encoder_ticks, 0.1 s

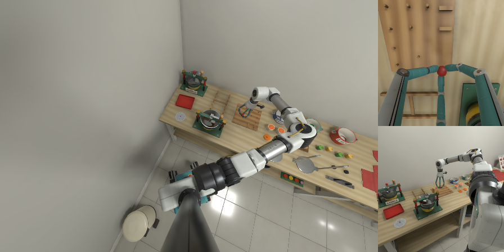R joints -8 99 -13 78 -76 70 57, 402 -642 920, 0 1 -100, -30 95 1, 15, tips 0 -12 201, 13 8 200, -12 7 200. Torso joints 390. Camera 46 -32 1892, 38 -12 -92, -32 -95 -1
1957,3175,1898,2931,1189,2850,2700,15,0,-12,201,13,8,200,-12,7,200,390

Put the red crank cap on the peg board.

1783,3143,2034,2844,1192,2820,2629,14,0,9,194,-13,-8,187,14,-8,188,390
